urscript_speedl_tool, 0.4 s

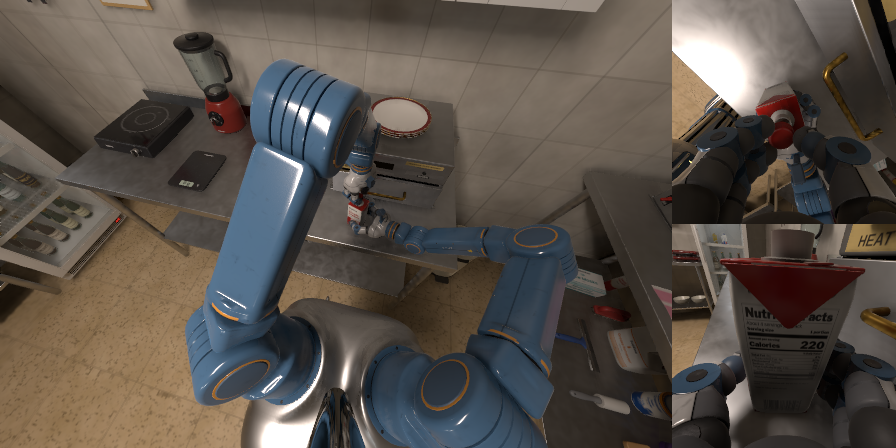R 87 687 453, -81 21 55, 56 0 83, 50, tips 0 -38 116, 16 35 117, -15 35 117. L 76 556 458, 5 100 4, 75 -7 66, 15, tips 0 20 116, 15 -18 118, -16 -18 117. Camera 729, 0 85 52, 100 0 0

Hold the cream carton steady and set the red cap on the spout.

speedl(in_tool([0.000, 0.000, 0.000, 0.00, 0.00, 0.00]), a=5) # right
rq_move(178) # right
set_thumb([0.000, 0.000, 0.000]) # right
set_index([0.000, 0.000, 0.000]) # right
set_middle([0.000, 0.000, 0.000]) # right
speedl(in_tool([-0.002, 0.004, 0.026, 0.00, 0.00, 0.00]), a=5) # left
rq_move(253) # left
set_thumb([0.000, 0.000, 0.000]) # left
set_index([0.000, 0.000, 0.000]) # left
set_middle([0.003, -0.001, 0.003]) # left
